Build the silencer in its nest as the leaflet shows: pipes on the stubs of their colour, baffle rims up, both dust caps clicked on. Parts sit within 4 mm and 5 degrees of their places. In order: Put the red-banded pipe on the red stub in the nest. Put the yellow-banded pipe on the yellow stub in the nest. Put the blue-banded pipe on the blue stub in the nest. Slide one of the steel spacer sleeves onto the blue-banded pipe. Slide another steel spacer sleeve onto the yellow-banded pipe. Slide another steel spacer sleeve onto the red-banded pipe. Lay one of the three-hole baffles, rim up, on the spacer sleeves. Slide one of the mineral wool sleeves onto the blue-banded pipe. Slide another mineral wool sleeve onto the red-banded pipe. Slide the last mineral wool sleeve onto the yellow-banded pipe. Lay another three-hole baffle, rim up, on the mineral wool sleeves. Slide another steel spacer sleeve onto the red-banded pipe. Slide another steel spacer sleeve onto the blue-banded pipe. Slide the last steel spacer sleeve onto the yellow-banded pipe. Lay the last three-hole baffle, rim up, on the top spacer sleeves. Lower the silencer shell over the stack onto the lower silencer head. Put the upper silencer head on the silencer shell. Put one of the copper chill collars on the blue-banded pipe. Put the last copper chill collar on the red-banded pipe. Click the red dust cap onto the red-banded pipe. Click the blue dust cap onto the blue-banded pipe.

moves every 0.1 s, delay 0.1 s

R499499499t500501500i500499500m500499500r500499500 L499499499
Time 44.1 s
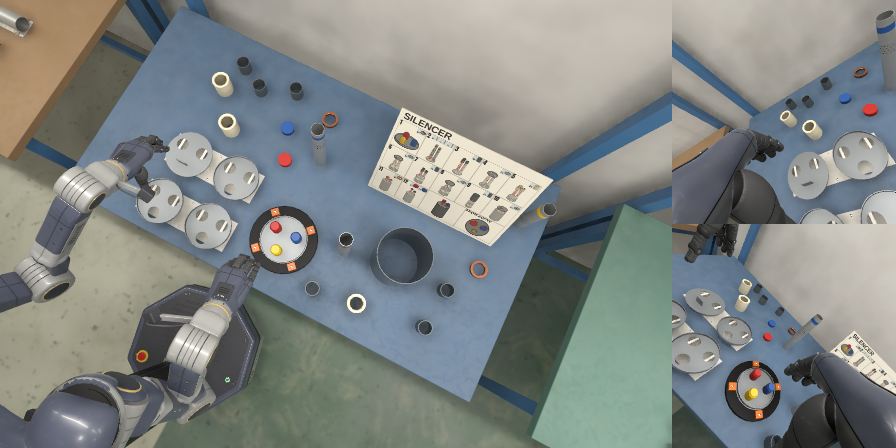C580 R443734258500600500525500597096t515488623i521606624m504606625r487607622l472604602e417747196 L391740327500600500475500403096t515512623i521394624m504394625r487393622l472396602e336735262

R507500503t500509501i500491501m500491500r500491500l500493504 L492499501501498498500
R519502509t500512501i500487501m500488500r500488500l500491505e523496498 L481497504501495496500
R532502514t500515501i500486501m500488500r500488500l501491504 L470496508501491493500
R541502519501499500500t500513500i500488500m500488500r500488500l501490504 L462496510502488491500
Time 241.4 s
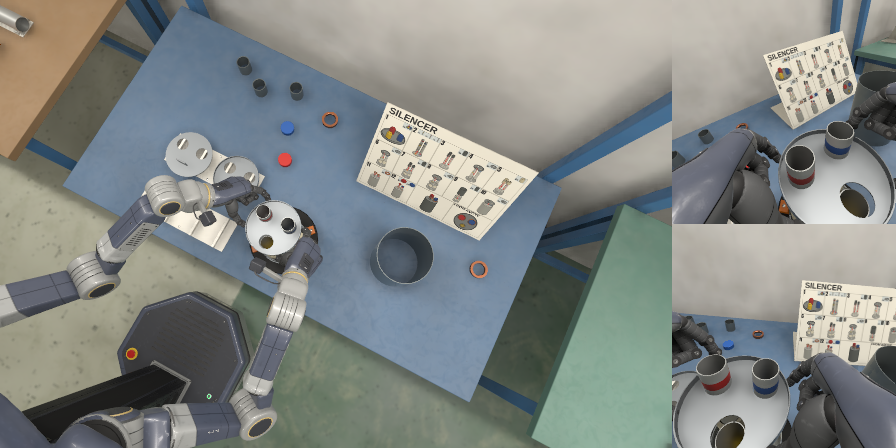C580 R472757285463586534568500574051t510501624i513591625m506544567r490542559l479541554e451756185 L449757305535588467432500426050t513497625i513410625m506455563r490457556l478458551e356748263

Rt506508501i502493501m500500497r500501498 L501501495t505498500m500501503r500501502l501501502
R495500502t506506501i502496501l500501498 Lt505495501i503507501r500501503
Rt506504501i502497501m500500499 Lt505489501i503513501m500500501r500500501
Rm500500502r499500501l500500501 L501498496t505487500i503515500m500499499r500499499l500499499
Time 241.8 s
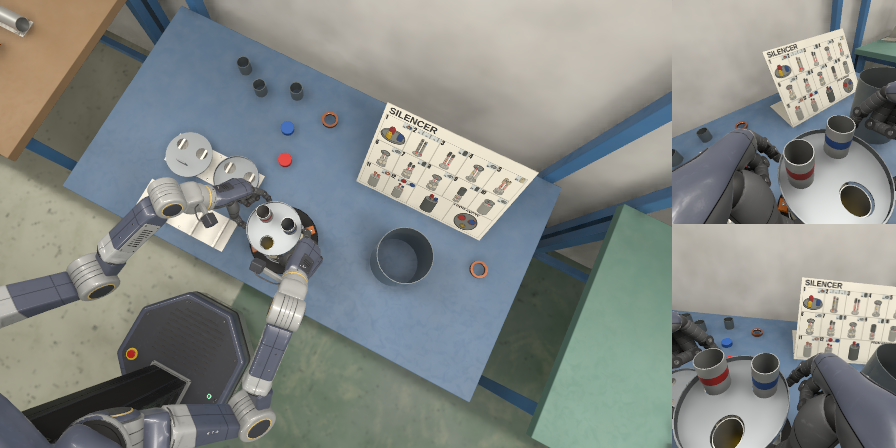C580 R472759284463586534568500573050t511502624i513591626m506544565r490542558l479541553e450756184 L449759305535588467432500426050t512497625i512408625m506456566r490458558l479459553e355749263

R495500502501499501500t507509501i502492501 L501499496m500499498r500499498
R495502502t506514500i502487500m500501500r499500500l501500500 L501500496t505488500m500499498r500499498l500499498
R494505501501500501500t506515500i502487500m500501498r500501498l500500498 L501503495t505491501i503510501m500500498
R494506501l500501498 L501505495t504494501i502507501
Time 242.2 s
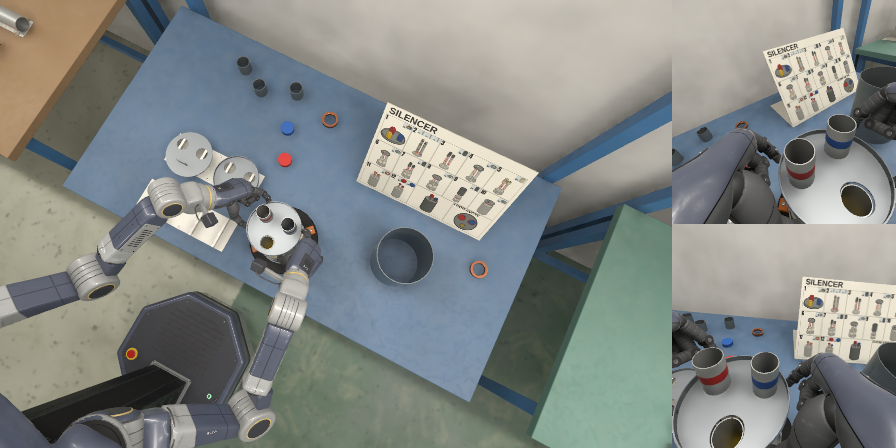C580 R472760285462586534568500574050t511503624i513590626m506544566r490542559l478541554e450756184 L449759305535588467433500426049t513496624i513410625m506455564r490457557l478458552e355749263

R495504502t507511501i502491501m500500498r500501498 L502503495t504497501i502504501
R495501502t507507501i502494501 Lt504498501i502503501m500500502r500501501l501501501
Rt507505501i502496501 Lt505499500m500501503r500501502l501501502
Rt507504501i502497500m500500501r500499501l501499501 L501498496t505495500i503507501m500501503l501501503
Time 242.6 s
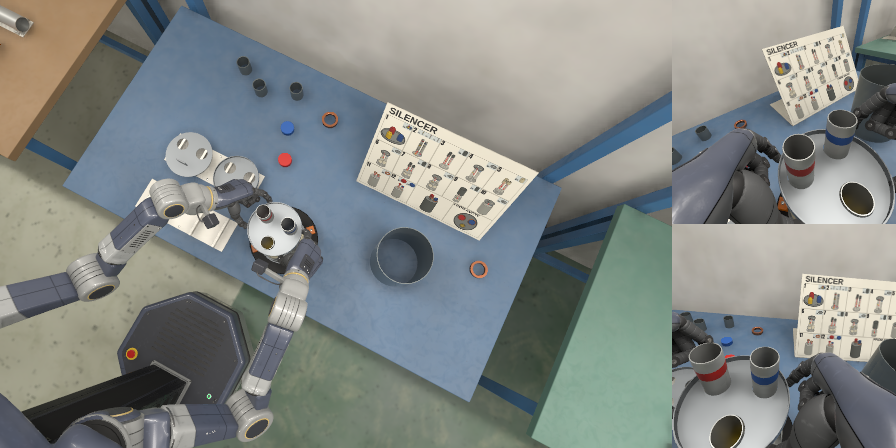C580 R472762285462586535568500573050t510503624i513590626m506545564r490543557l478542552e449757184 L449761305535588467432500426050t512497625i512409625m506455563r490457557l478458551e354750262

R494501502t507502501i502499500m500499503r500499502l501499502 L501500496t505489501i503513501m500500501l500500501
R494510502t507504501i502497500r500499503 L501510496t505487501i503515501m500499499r499500499l500499499
R495521501i502498501m500500503l500499502 L501521495t505490501i503512501m500499498r499499498
R495528501t506503501m500500502r500499502 L501528495m500500498l500499498
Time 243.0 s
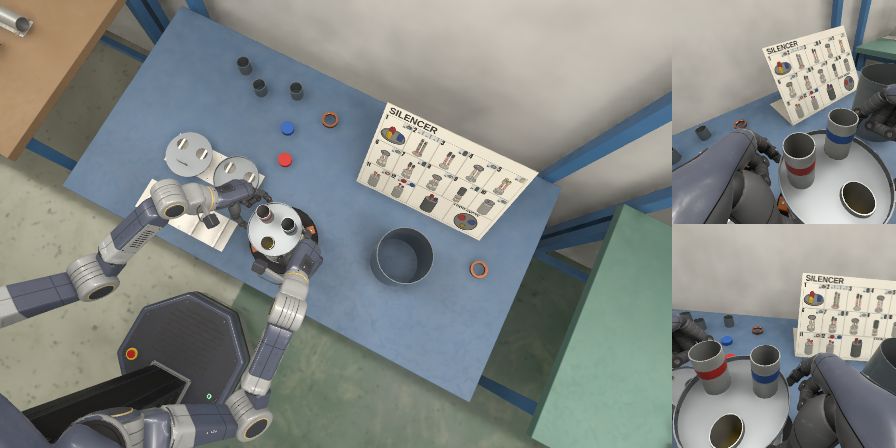C580 R472764285462586535568500573051t511502624i513591625m506544566r490542559l478541553e448758183 L449763305535588468432500426049t512496625i513410626m506456566r490458558l479459553e354751262

R495530502t506502500i502499500m500500503r500499502l501499502 L501529495t505488500i503513500m500500498
R495526502t506505501i502496501e490507497 L501525496i503514500r500500499
R494520502t507511501i502491501m500500501l501500500 L501519496
R495513502t507512501i502490501m500500497r500501498l500501498 L501513496t505491501i503510501
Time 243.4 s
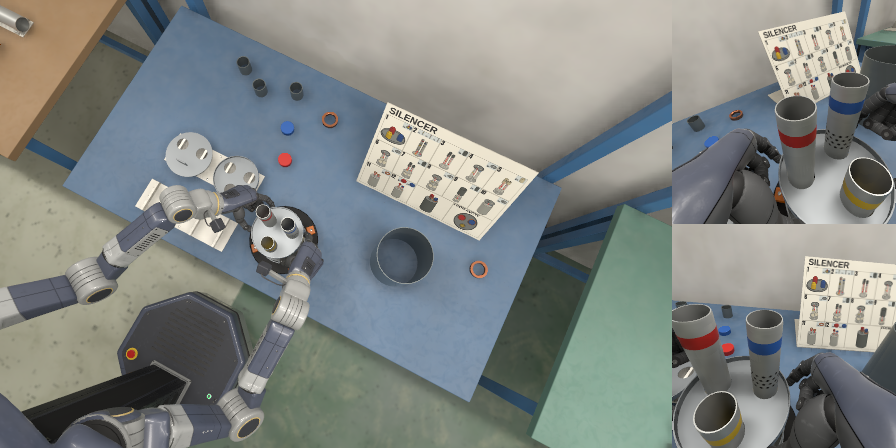C580 R472776285462586535568500574052t510501624i513592625m506544569r490541561l479540555e442763182 L449776305535588467432500426048t512496625i513410625m506455563r490457557l478458551e351754260

R495509501 L501508495t505495501i503507501
R495504501t507513501i502489501m500500497r500501497l500501498 L501503495t504497501i502505501
Rt507511501i502491501m500500497r500501497l500501498 Lt504498500i502503500m500500502r500500501l501501501
Rt507509501i502493501 Lt504496500i502505500r500501502l501501502
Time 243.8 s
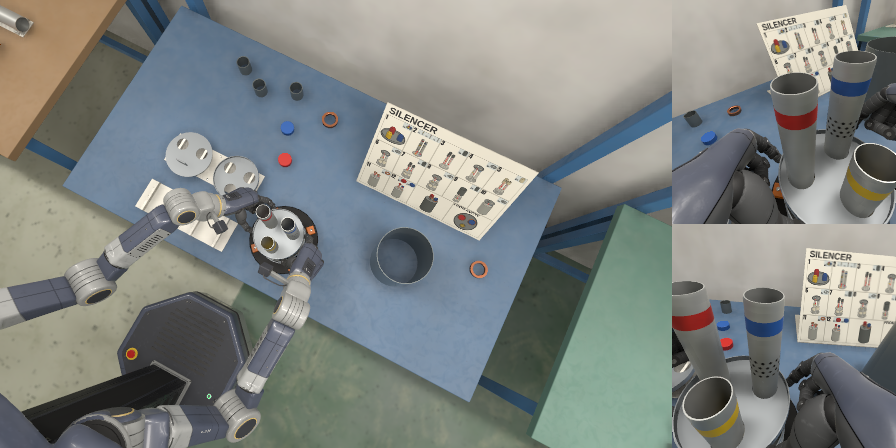C580 R472781284462586535568500573050t511502624i513590626m506544566r490542559l478541553e440764181 L449780305535588467432500426050t512497625i513409625m506455563r490457556l478458551e350755260

Rm500501498r500501498l500501498 Lt505492501i503510501
Rt505507501i501494501l500500499 Lt503493501i502509501r500500501l500500501
R496499501t501503500i500498500m500500501r500500501l500500501 L500498498t501498500i501503500m500500499r500499499l500500499
R498499499t500499500i500501500 L498498500t500501500i500499500
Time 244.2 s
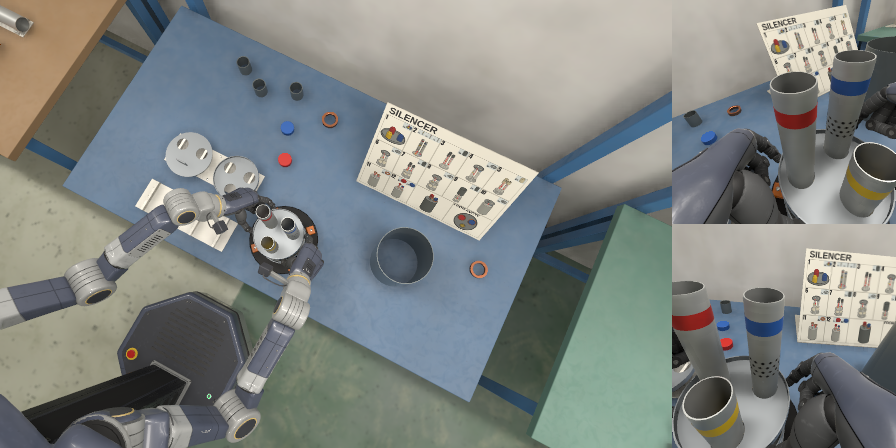C580 R472781284462586535568500573051t510502624i513591626m506545563r490543556l478542551e440764181 L449780305535588467432500426049t512497625i513409625m506455565r490458558l478459553e350755260

R500500497t500498500i500502500 L496498501t500503500i500497500
R502500495t500497500i500502500 L494499503t500504500i500496500
R504499495t500497500 L493500504i500496500m500500501
R503499496t503498500i501502500m500499504r500498503l500500502 L494499504t501502500i501497500m500501505r500502503l500501504
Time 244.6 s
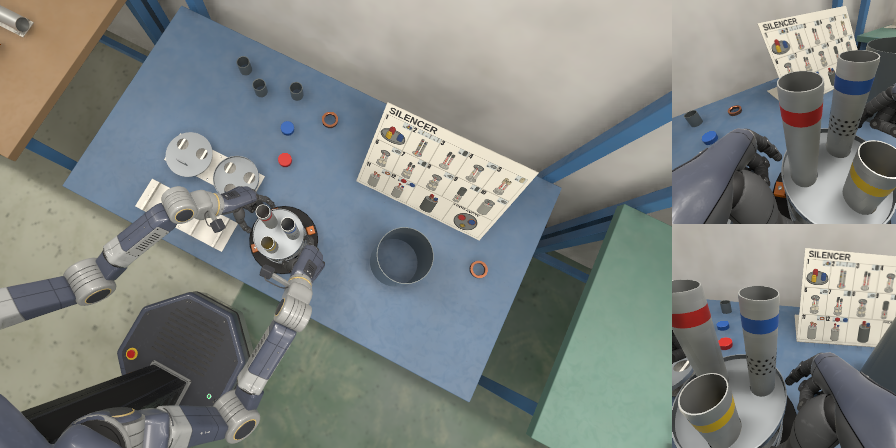C580 R473781283462585535568500574054t510500624i513593626m506544565r490543558l478542552e440764181 L448780306535587467432500427055t512500625i513406625m506455564r490457557l478459552e350756260

R501499497t504499500m500500506r500499503l501497503 Lt502502500i502499500m500500506r500501503l500501503
Ri501502500m500500506l501499503 Lt502502500m500500506r500503504
Rt502499500i501501500m500500505r500500502 Lt502501500m500500505r500502504l501502503
Rm500500504r500500502l500500502 Lm500501504
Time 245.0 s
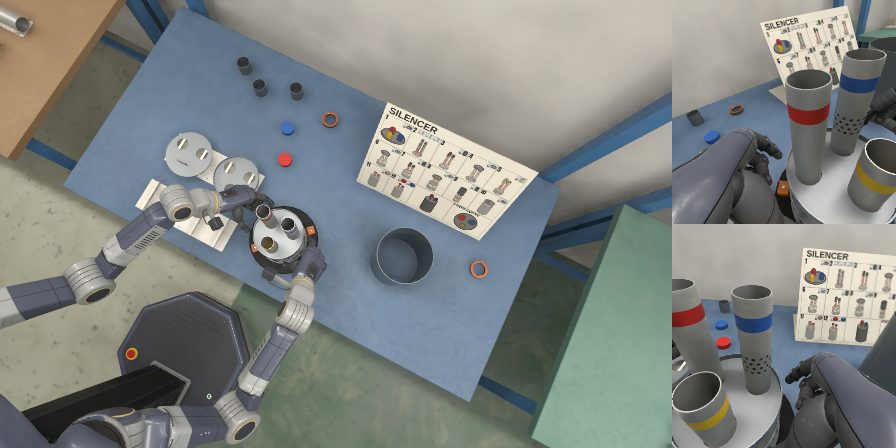C580 R474781282462585535568500574057t514498624i514596626m506544571r490542561l478540555e440764180 L447780307535587467432500427057t514502625i514404625m506456571r490460561l478460555e349756260

Rt501499500r500500502 Lr500500502l501501503
Rr500500502l500500502 Lr500500502
R498499500r500500502 L498499500
Rr500500502l500500502 L497499500l500499501
R498499500 Lr500499501
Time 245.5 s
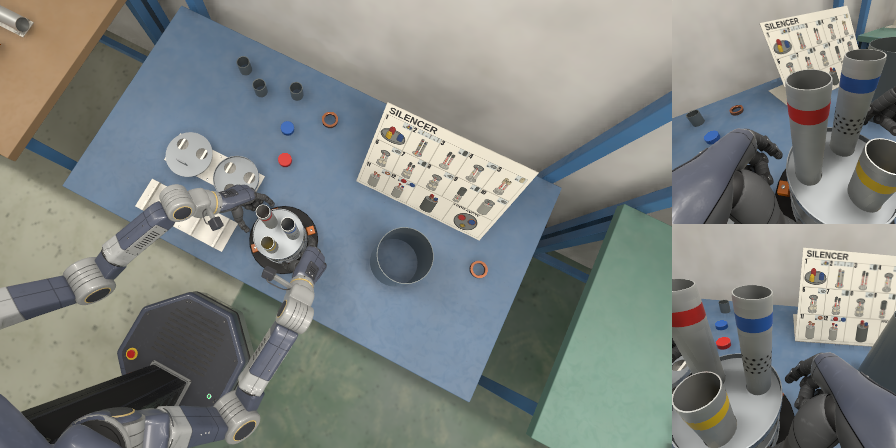C580 R474781282462585535568500574058t515497624i515596626m506544574r490541564l478540558e440764180 L447780307535587467432500427057t515502625i515404625m506457574r490461565l479462558e349756260

Rr500499501 Ll500499501
Rr500499501l501499501
hold
R501494497 L496494502t500493500i500506501
R507485492 L491486507t500490500
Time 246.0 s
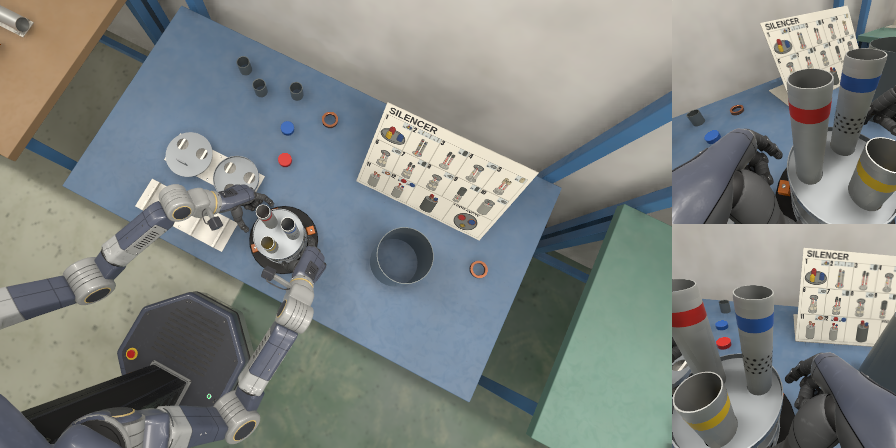C580 R474781282462585535568500574058t515497624i515596626m506544574r490540566l479539560e440764180 L447780307535587467432500427057t515502625i515404625m506457574r490460566l479461559e349756260

R511474489 L486476511i500505500
R510462489 L483467512t500497500i500503500
R505455494500502500500e522483500 L477474516499498499500t500498500i500502500
R499452501501504501500e522481504 L468494520498496497500t500501500i501500500
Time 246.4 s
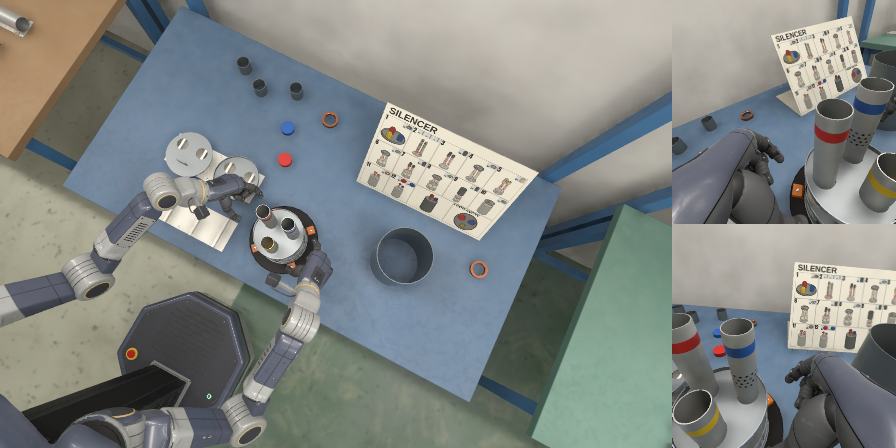C580 R479768278462586535568500573058t515497624i515596626m506544574r490540566l479539560e445761180 L441769312536587467432500426044t515493625i515411626m506457574r490460566l479461559e349755263

R493451507502505501500e520482509 L461510523497495496500t500497500i500504500r500500499l500500499
R489451510502506501500e519481512 L460516523497495495500t500499500i500501500r500500501l501500500
R486453512502508502500e518481515 L462518522497496495500t500498500i500502500r500501500
R485455514503510502500e516481518 L465517520497496496500t501492500i501507500m500500498r500500498l500500499
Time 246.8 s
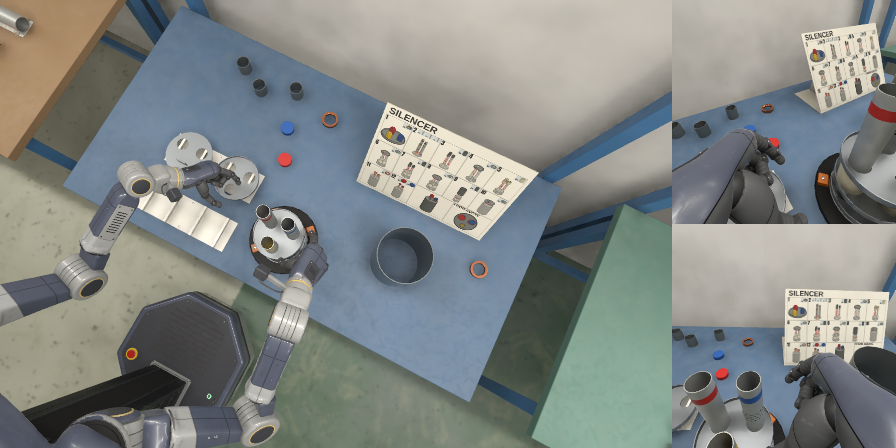C580 R476746282464584541574499567058t515497624i515596626m506544574r490540566l479539560e454753183 L425773322544583467438501421042t515492625i515413626m506457574r490460566l479461559e341760263

R484457517504511503500e514480522 L470514517498496497500t500500499i500501500m500500501r500500499l500500501
R482458519504512503500e513478526 L478510512498497498500t500494500i500506500m500500499l500500499
R481460519504512503500e512476528 L486506508499498498500t500505500i500497500m500500501r500500501l500500501
R481461518504512502500 L494503503t500504500r500500501
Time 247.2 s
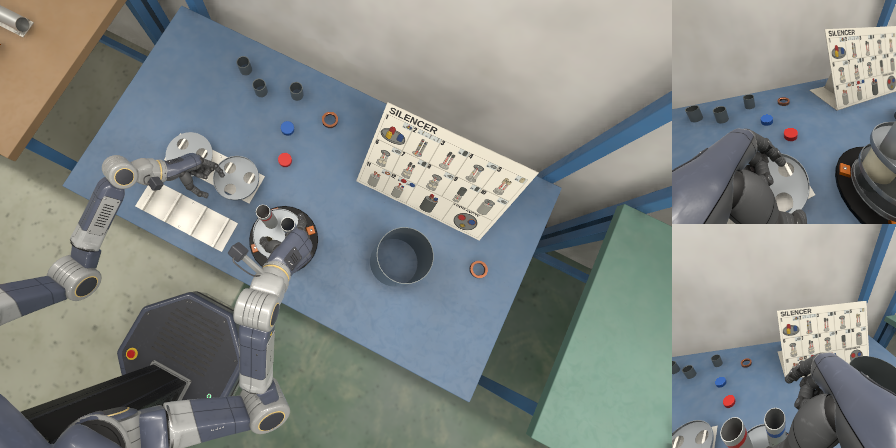C580 R469727290469580551585499553058t515497624i515596626m506544574r490540566l479539560e460743192 L414779329549580466442501418035t515487624i515418626m506457573r490460565l479461559e335764263

R484467515503510502500
R488476511502507502500
R493485506502505501500 L499499499
R496493502
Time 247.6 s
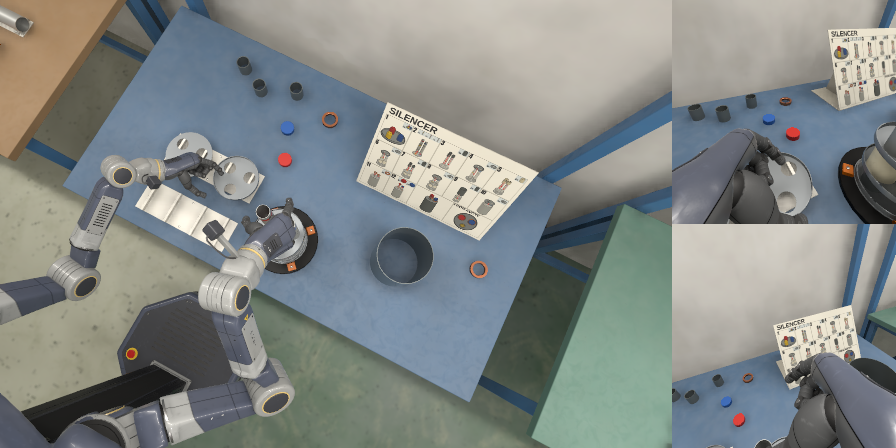C580 R464715297474577558592500540058t515497624i515596626m506544574r490540566l479539560e464734203 L413780330550580466443501418042t515492624i515415626m506457574r490460566l478461560e334764262

hold
hold
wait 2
B502500500
B506501500
